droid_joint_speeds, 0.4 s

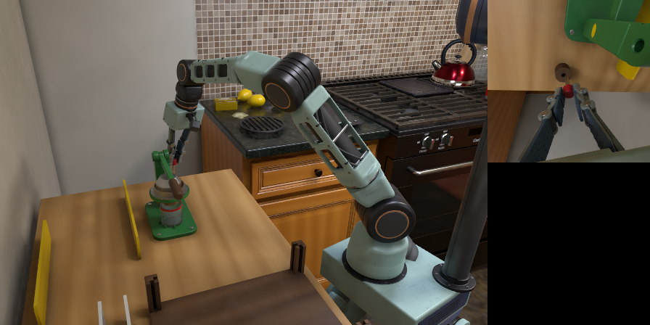R joints 31 35 -53 81 35 61 -8, 286 -564 109, 13 -28 -95, 98 18 8, 18. Torso joints 219. Base. Camera 711 461 618, -50 -75 -43, -84 55 1

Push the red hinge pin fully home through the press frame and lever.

[0.27, -0.10, 0.11, 0.03, 0.37, 0.21, 0.20, 1.00, 0.000, 0.000, 0.000, 0.000]
